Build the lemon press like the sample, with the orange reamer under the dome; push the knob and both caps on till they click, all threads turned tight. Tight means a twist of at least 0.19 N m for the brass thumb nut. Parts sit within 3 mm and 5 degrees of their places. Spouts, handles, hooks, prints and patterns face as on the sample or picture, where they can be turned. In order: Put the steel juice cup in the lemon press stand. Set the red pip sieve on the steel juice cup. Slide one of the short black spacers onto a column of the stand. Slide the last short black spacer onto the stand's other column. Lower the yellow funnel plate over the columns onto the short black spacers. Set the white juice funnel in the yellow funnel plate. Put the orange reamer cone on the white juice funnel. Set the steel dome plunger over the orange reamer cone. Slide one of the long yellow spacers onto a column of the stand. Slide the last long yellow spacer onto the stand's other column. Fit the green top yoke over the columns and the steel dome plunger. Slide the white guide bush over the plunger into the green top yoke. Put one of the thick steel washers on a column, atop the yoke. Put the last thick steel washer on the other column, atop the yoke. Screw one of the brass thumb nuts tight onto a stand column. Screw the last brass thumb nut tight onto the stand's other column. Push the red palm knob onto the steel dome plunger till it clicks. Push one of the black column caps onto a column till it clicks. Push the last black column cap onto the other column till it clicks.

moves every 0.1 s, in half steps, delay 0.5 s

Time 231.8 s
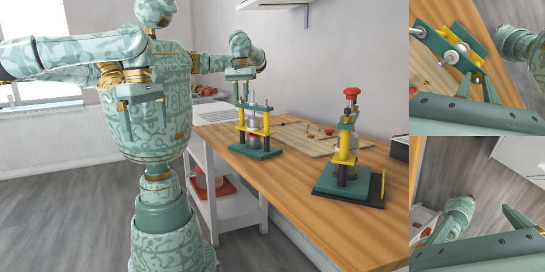C517 R459544411500600500446500416110e389494393 L533543506501600500423501564026e560510569

hold
hold
hold
hold
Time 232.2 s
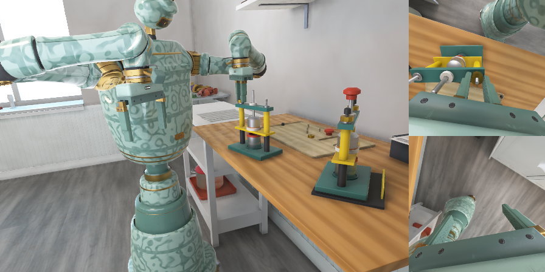C517 R459544410500600500446500416110e389494393 L533543506501600499469501595026e559515568

L500500500500498500512
hold
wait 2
L497498501500496500500
L497498501500464500500
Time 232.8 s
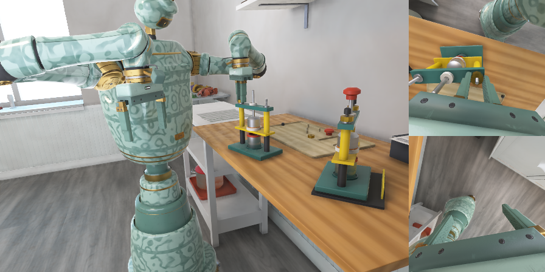C517 R459544410500600500446500416110e389494393 L533543506501600499468501595026e559514568

L499500502500422500500
L500498500500398500500
L500498500500394500500
L500498500500392500500e502468511
